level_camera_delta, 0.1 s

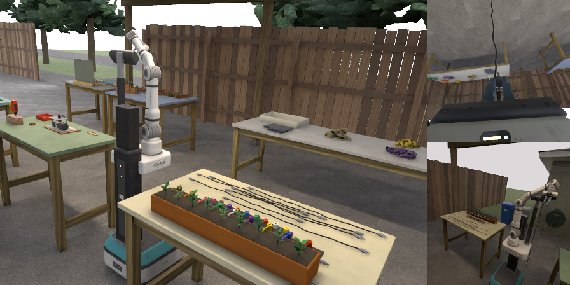R -479 127 2531, 48 69 54, -74 -1 67, 14. Base. Camera 816, 2 29 96, 100 -6 0

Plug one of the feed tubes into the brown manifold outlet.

R500500500500500500486 B505500500
